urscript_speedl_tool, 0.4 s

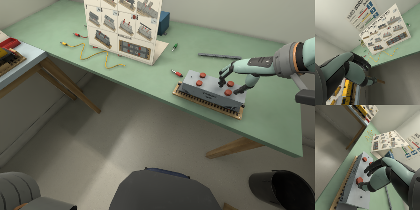R 195 283 213, -2 100 3, -73 -4 68, 30, tips 12 18 105, 18 60 106, 3 60 105. L -383 51 220, 0 100 0, 2 0 -100, 29, tips 13 -18 105, 18 -60 106, 4 -60 106. Base. Camera 1199, -5 87 49, 100 6 0

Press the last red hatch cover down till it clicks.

speedl(in_tool([-0.005, 0.035, 0.002, -0.10, 0.00, 0.00]), a=5) # right
rq_move(160) # right
set_thumb([0.000, 0.000, 0.000]) # right
set_index([0.000, 0.000, 0.000]) # right
set_middle([0.000, 0.000, 0.000]) # right
speedl(in_tool([0.000, 0.000, 0.000, 0.00, 0.00, 0.00]), a=5) # left
rq_move(161) # left
set_thumb([0.000, 0.000, 0.000]) # left
set_index([0.000, 0.000, 0.000]) # left
set_middle([0.000, 0.000, 0.000]) # left
set_base([0.000, 0.000, 0.000])
